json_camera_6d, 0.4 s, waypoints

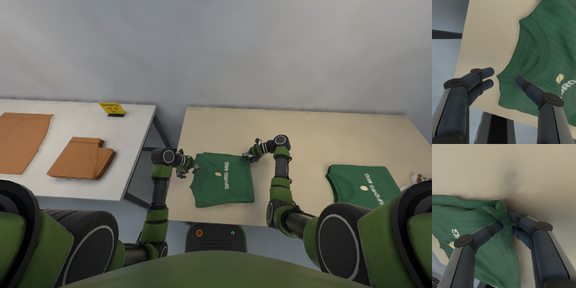R 191 95 923, -33 49 81, 94 21 26, 0, tips 0 -8 142, 12 9 145, -12 9 145. L -145 156 807, 0 54 84, 96 -23 16, 34, tips 0 26 146, 12 -25 146, -12 -25 147. Base. Head 0 57. Camera 1661, 0 -54 -84
{"right": {"position": [0.191, 0.095, 0.923], "rotation": [0.044, -0.846, 0.531, 0.942, 0.212, 0.260], "gripper": 0.000, "thumb": [0.000, -0.008, 0.142], "index": [0.012, 0.009, 0.145], "middle": [-0.012, 0.009, 0.145]}, "left": {"position": [-0.145, 0.156, 0.807], "rotation": [-0.282, -0.809, 0.516, 0.960, -0.235, 0.155], "gripper": 0.034, "thumb": [0.000, 0.026, 0.146], "index": [0.012, -0.025, 0.146], "middle": [-0.012, -0.025, 0.147]}, "base": [0.000, 0.000, 0.000], "head": [0.001, 1.002]}

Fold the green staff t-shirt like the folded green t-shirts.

{"right": {"position": [0.194, 0.097, 0.921], "rotation": [0.044, -0.846, 0.531, 0.942, 0.212, 0.260], "gripper": 0.000, "thumb": [0.000, 0.014, 0.129], "index": [0.012, -0.009, 0.136], "middle": [-0.012, -0.009, 0.136]}, "left": {"position": [-0.142, 0.158, 0.805], "rotation": [-0.280, -0.809, 0.517, 0.960, -0.234, 0.154], "gripper": 0.034, "thumb": [0.000, 0.027, 0.146], "index": [0.012, -0.025, 0.146], "middle": [-0.012, -0.025, 0.147]}, "base": [0.000, 0.001, 0.001], "head": [-0.001, 1.003]}
